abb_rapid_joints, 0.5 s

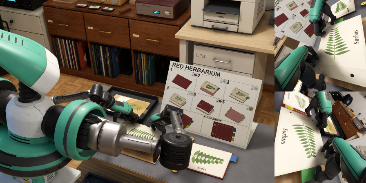R joints 67 82 -78 111 104 -40 -39, 450 -271 42, 3 4 -100, 57 82 5, 28, tips 11 15 108, 17 71 106, 6 44 72, -10 40 64, -21 39 57. L joints 56 18 -67 102 40 -65 17, 452 -114 41, 4 -4 -100, -57 82 -5, 30, tips 12 -14 108, 16 -75 108, 6 -44 72, -10 -40 64, -22 -39 58. Torso joints 236. Base. Camera -675 -848 1131, 71 42 -56, 47 -88 -7
T_ROB_R: MoveAbsJ [66.6,82.2,-77.5,111.4,103.7,-39.9,-38.9], vmax, fine, tool0;
T_ROB_R: g_MoveTo 27.7;
T_ROB_R: Set_thumb [11.4,14.7,108.4];
T_ROB_R: Set_index [17.0,71.2,106.2];
T_ROB_R: Set_middle [6.2,43.7,71.7];
T_ROB_R: Set_ring [-9.5,40.3,63.8];
T_ROB_R: Set_little [-21.1,39.1,57.3];
T_ROB_L: MoveAbsJ [55.6,17.9,-66.6,101.9,40.2,-65.3,16.9], vmax, fine, tool0;
T_ROB_L: g_MoveTo 30.3;
T_ROB_L: Set_thumb [11.6,-14.1,108.3];
T_ROB_L: Set_index [16.3,-75.2,107.5];
T_ROB_L: Set_middle [6.2,-43.6,72.3];
T_ROB_L: Set_ring [-9.7,-40.3,64.1];
T_ROB_L: Set_little [-21.5,-39.4,57.9];
Set_torso [236.5];
Set_base [0.0,0.0,0.0];

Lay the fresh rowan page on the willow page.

T_ROB_R: MoveAbsJ [67.0,82.2,-77.2,112.2,103.2,-40.2,-37.4], vmax, fine, tool0;
T_ROB_R: g_MoveTo 16.8;
T_ROB_R: Set_thumb [20.0,18.0,105.1];
T_ROB_R: Set_index [16.1,78.1,107.6];
T_ROB_R: Set_middle [6.2,43.7,74.6];
T_ROB_R: Set_ring [-9.6,40.4,66.3];
T_ROB_R: Set_little [-21.4,39.1,59.9];
T_ROB_L: MoveAbsJ [56.1,17.4,-66.3,102.2,40.4,-66.1,17.6], vmax, fine, tool0;
T_ROB_L: g_MoveTo 28.5;
T_ROB_L: Set_thumb [19.0,-17.9,106.1];
T_ROB_L: Set_index [16.1,-78.0,107.6];
T_ROB_L: Set_middle [6.1,-43.6,74.1];
T_ROB_L: Set_ring [-9.7,-40.3,65.9];
T_ROB_L: Set_little [-21.5,-39.4,59.5];
Set_base [0.0,0.2,0.0];
